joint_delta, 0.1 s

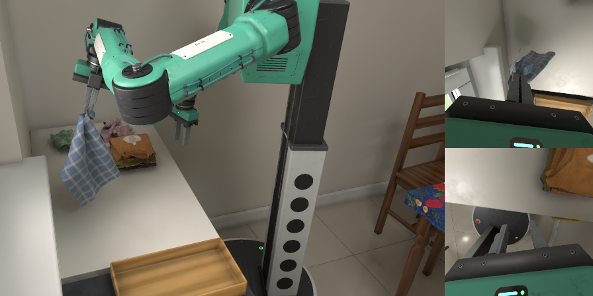R joints 15 29 -68 126 22 -99 38, 295 -66 914, 8 6 -100, 59 -81 0, 40. L joints 74 43 -82 118 61 -91 -12, 551 170 1134, 29 6 -96, -95 -7 -29, 2. Torso joints 839. Base. Camera 299 1275 1633, -10 -87 -49, -99 8 7

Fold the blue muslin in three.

R500501500500500500500500 L500499500500500499502498 B497503552
